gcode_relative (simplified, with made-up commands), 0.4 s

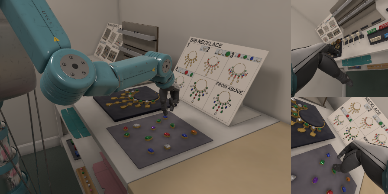R 381 -508 58, 0 0 -100, 99 -13 0, 13, tips 15 27 124, 15 67 125, 6 43 74. L 372 283 238, 0 0 -100, -100 0 0, 96, tips 15 12 123, 21 -106 124, 4 -106 125. Base. Camera -297 -807 418, 80 47 -39, 51 -86 0

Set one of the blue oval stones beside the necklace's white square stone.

T1 G91 G1 X-42.4 Y-67.9 Z-11.2 A-0.1 B-0.3 C-5.7 S12.5
